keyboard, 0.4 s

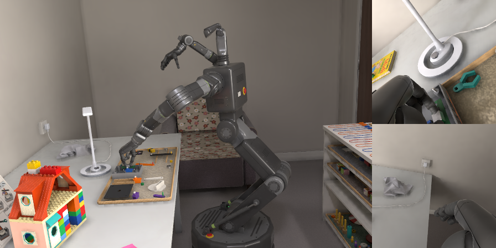R -122 218 2477, -12 91 -40, -96 0 29, 96, tips 15 -12 123, 21 106 124, 4 106 125, -13 107 122, -28 104 102. L -346 642 1787, -2 100 4, 100 3 -3, 1, tips 15 -36 124, 15 -61 125, 7 -44 63, -10 -42 56, -22 -42 51. Base. Camera 696, -2 24 97, 100 7 0

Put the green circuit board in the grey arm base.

L> f1 x1
